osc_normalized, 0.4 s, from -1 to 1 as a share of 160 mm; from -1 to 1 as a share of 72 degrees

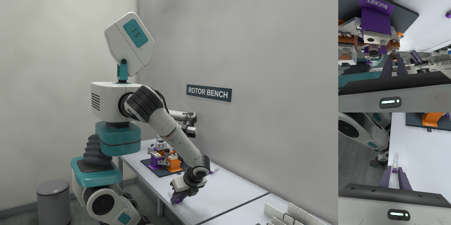R 162 -398 712, 3 57 -82, 100 -6 0, 25. L 341 -120 807, -70 -42 -58, 51 -86 1, 15. Base. Camera -306 -1068 1232, 52 84 -18, 85 -52 3

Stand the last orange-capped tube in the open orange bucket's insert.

[0.000, 0.000, 0.000, 0.000, 0.000, 0.000, 0.60, 0.000, -0.001, -0.041, 0.001, 0.001, -0.004, 0.82, 0.000, 0.000, 0.000]
